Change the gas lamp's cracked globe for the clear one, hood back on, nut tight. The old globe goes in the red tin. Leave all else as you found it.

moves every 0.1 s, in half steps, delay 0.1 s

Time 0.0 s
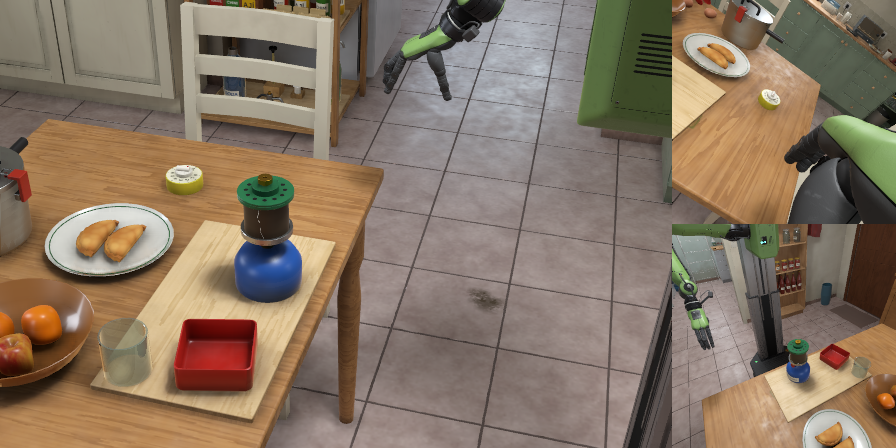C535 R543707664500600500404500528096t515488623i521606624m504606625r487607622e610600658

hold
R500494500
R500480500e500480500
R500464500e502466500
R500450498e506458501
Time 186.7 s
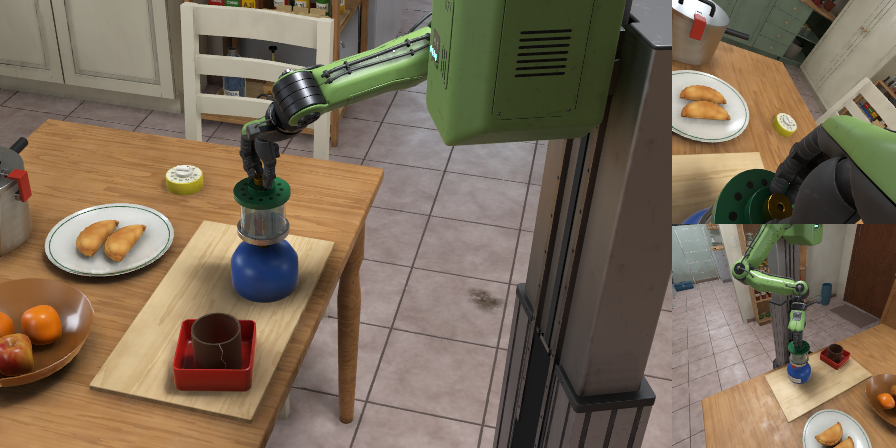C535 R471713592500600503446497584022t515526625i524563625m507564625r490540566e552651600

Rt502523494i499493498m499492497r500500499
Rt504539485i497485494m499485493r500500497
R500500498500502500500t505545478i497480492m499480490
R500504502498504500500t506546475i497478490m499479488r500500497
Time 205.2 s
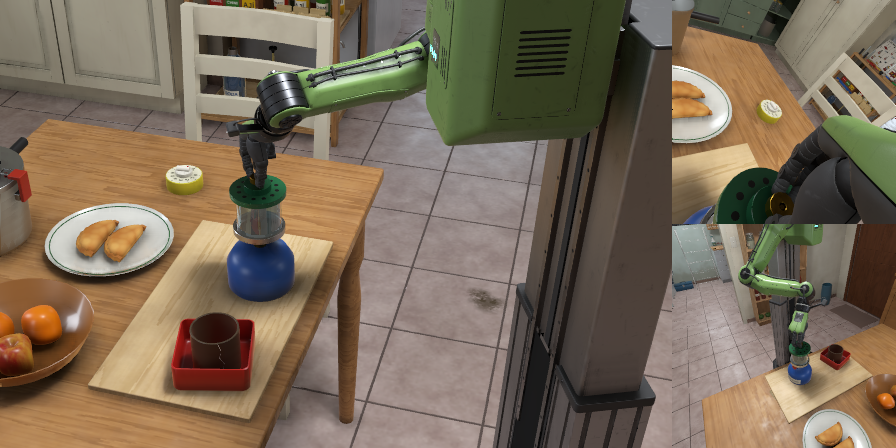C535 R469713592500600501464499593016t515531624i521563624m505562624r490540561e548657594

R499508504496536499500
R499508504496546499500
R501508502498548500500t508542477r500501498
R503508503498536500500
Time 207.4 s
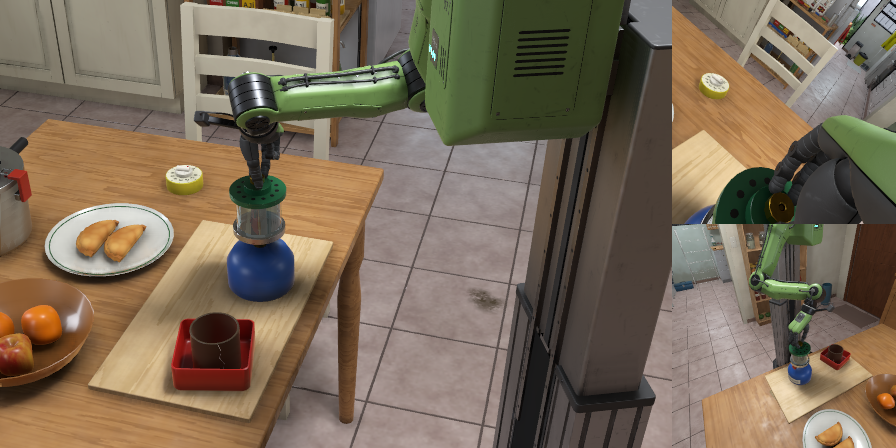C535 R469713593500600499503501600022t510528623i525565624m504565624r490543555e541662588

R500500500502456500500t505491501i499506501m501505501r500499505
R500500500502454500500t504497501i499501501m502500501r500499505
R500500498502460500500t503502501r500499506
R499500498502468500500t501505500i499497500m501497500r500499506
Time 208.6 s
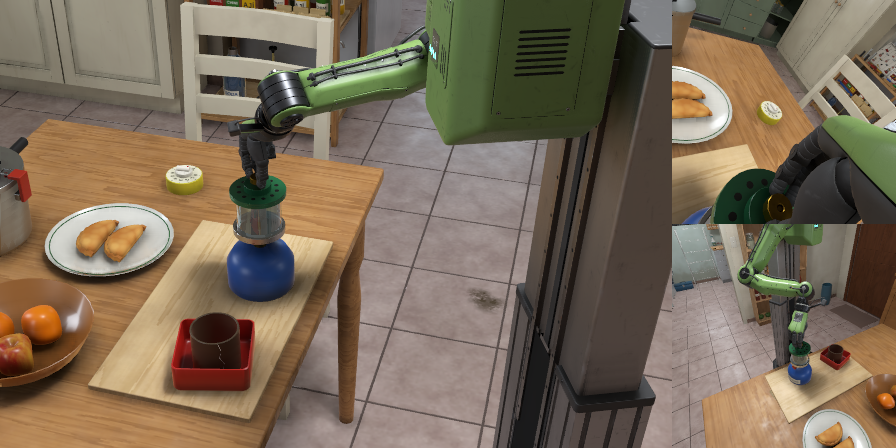C535 R469713592500600501461499592018t515529624i523562625m506562625r490541565e548656595

R500504500500504500500t506546475i496477490m499480489r500500497
R498506501498510500500t506545475
R498506501498524500500t508542477m500482491r500500497
R500506502496536499500t509540480m503485493r500501497
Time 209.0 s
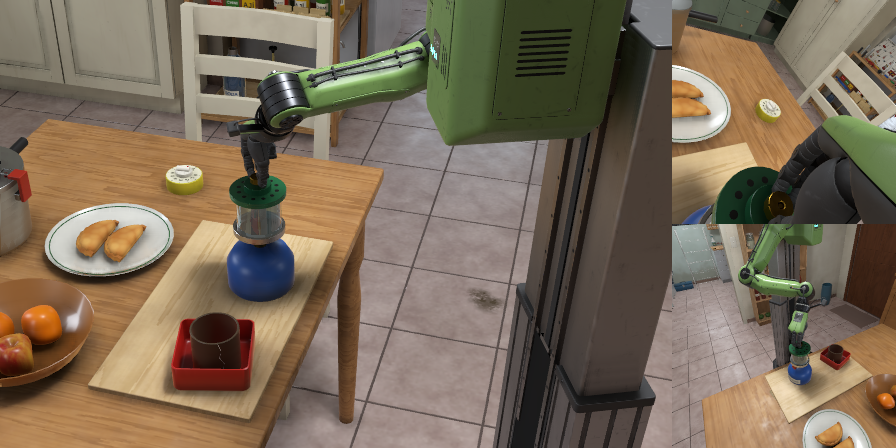C535 R469713592500600500466500594015t511531624i519564625m502559623r490541561e547658593

R501508502496546499500t511538481i502478491m503486493
R501508502496548499500t512537482i502480492m502485493r500501497
R500508500498536500500t513535484i501482493m499486494
R496508499498520500500t513532486i499484494m500491496r500501498
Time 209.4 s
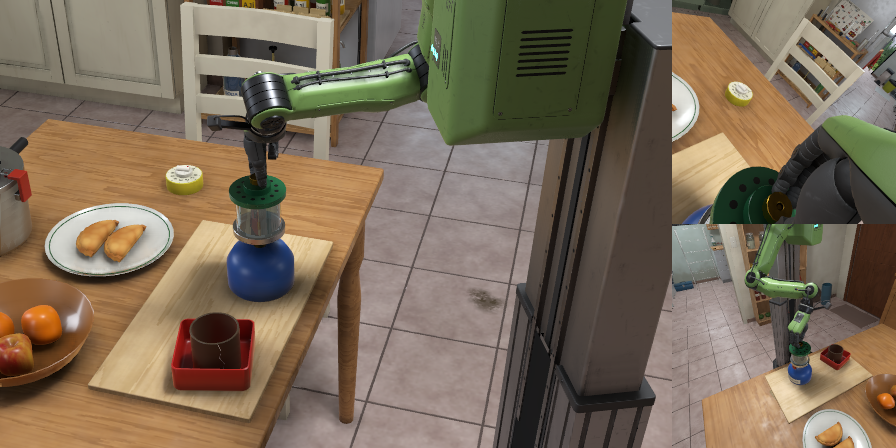C535 R470713593499600499496501600010t508534623i523562625m506555622r490542558e542662588

R496508501498512500500t513528489i499485495m500497499
R496508501498510500500t513526490i499486496m500499500r500501499
R496508501498510500500t513523491i498487496m500499500
R494508501498510500500t513520493i497488496m500501500
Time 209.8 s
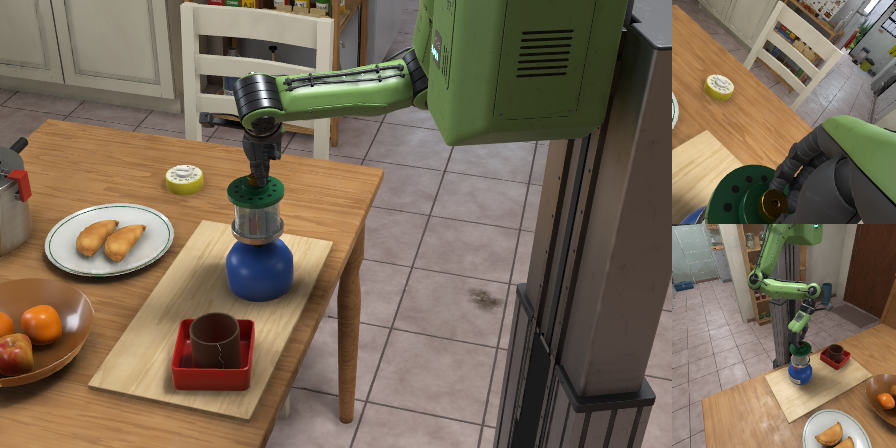C535 R470713592499600499506501600009t509535623i525563625m506555622r490543556e540663587

R494510501498510500500t513517495i497489497m500501501
R496510501498510500500t513515495i497490497m500502501
Rt514516495
Rt514516495m500498499
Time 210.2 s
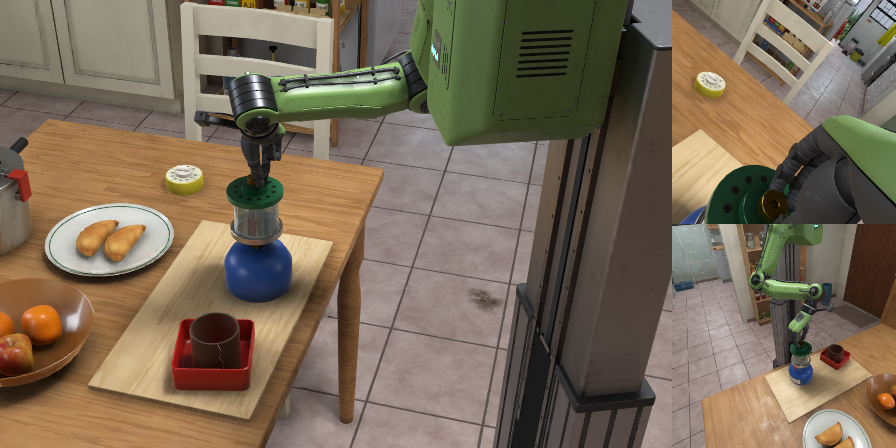C535 R469713592499600499512501599011t510533623i524562625m506557623r490543556e539664586

Rt513517494i498490497m500497498
Rt512521492i498487495m500496497
Rt512523491m500497498
Rt509518494i498490497
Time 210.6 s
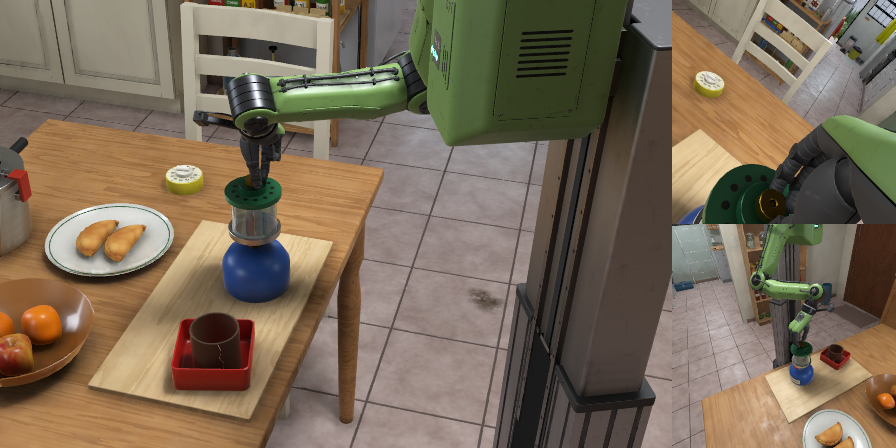C535 R469714592499600499512501599010t512533623i524562625m506553621r490543556e539664586

R499502504t503506499i499496499m500501501
R497496505500500498500t500498500i500501500m500503501
R497484505502500499500t500497500i500502500m500505501
R498476501502498500500t500501500i499500500m500501501
R496476499502490500500t501502499i500501500m500501500
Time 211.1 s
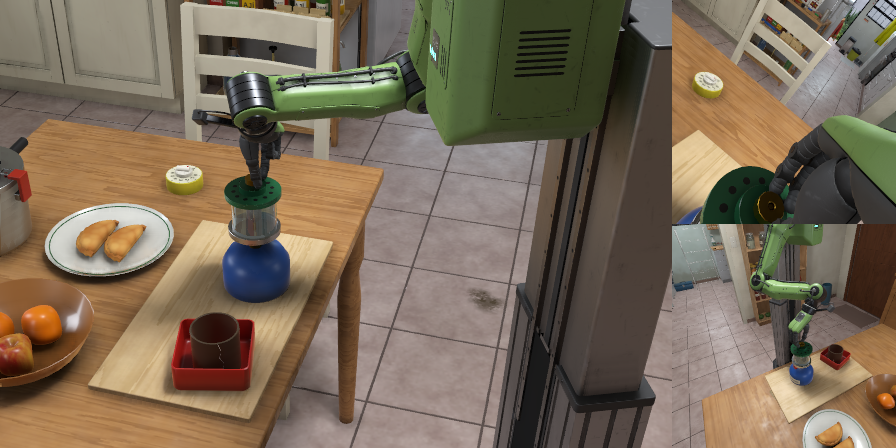C535 R469711593499600500512500599017t511528624i524564625m506556622r490543556e538663587

R494482499502478499500t501497500i500505500m500506501
R492490498502462499500t502492500i500508500m500513502r500498505
R490496498502450499500t503496501i500503501m500510503r500499505
R494500499502450499500t502495501i500504501m500510502r500499505
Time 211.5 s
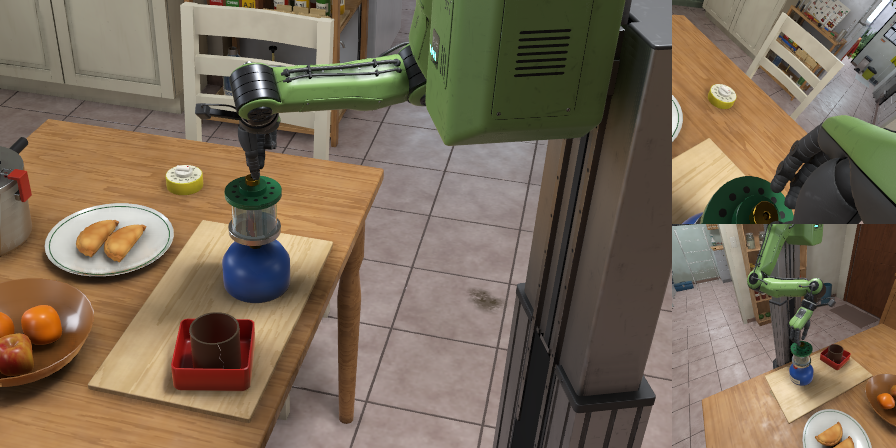C535 R468708592500600501491499600027t513525624i524569625m506565623r490542558e542660591

R497502497502456500500t502497500r500499505
R497502495502468500500t501497500i500503500r500499505
R499502498502482500500
R499502498500492500500m500501500
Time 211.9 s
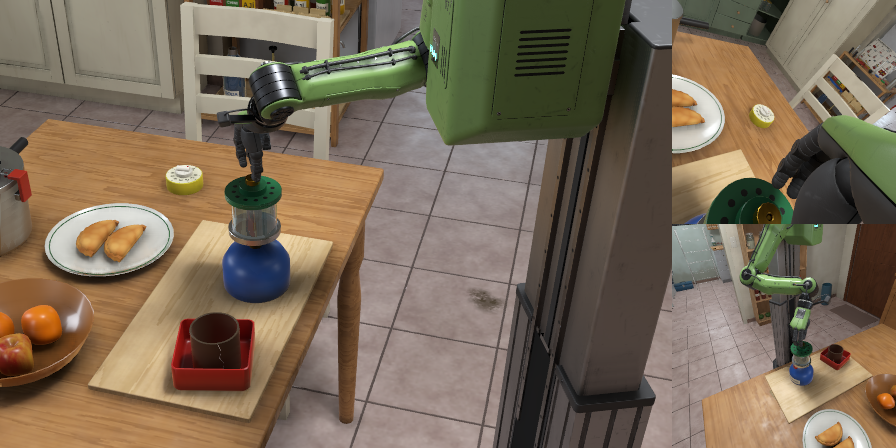C535 R467708592500600503463497593035t515522624i524572626m506572625r490541565e546656595

hold
R500500500
hold
R500502500
R500510498498500500500
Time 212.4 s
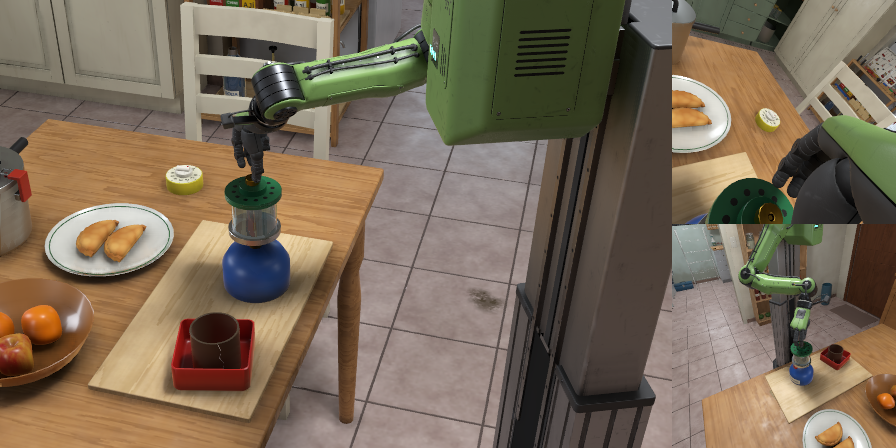C535 R467709592500600503461497592036t515521624i524572626m506572625r490541566e546656595

R501518496496500499500t500504500i500496500m500497500
R501520496t501511498i499494499m500495499r500500499
R500516500498500500500t500503500i500496500m500498500r500500501
R500510500t500508500i500495500m500491500
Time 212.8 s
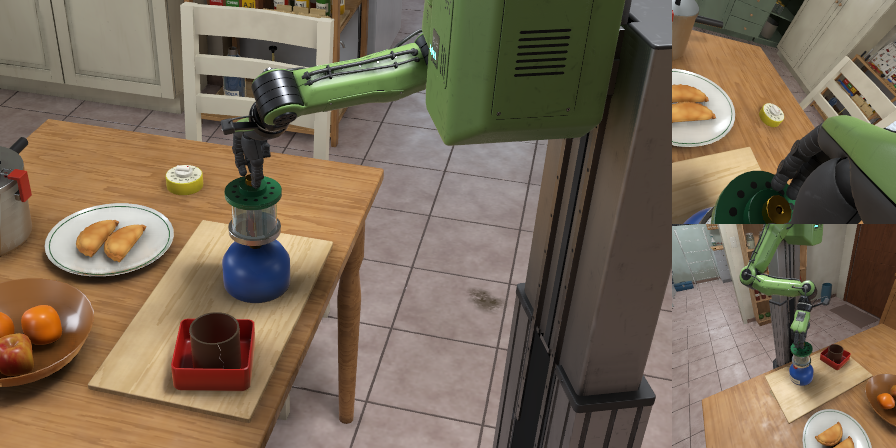C535 R467713591500600501461499592026t515527624i524567625m506569624r490541565e547658594

Rt500496501i500496500m500491501
Ri500495500m500496500
Rt500501500
Rt502521494i499492497m500492496r500500498
